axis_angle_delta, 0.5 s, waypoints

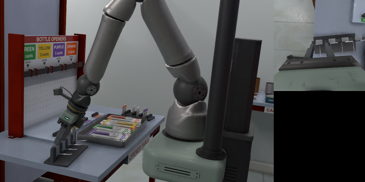R 449 152 869, 41 5 -91, 14 -99 0, 38. Base. Camera -152 1119 1279, 32 -93 -19, -94 -34 7

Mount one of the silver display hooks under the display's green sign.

position: 0.3 0.1 -0.7; rotation: 0.26 -0.82 0.52 0.1
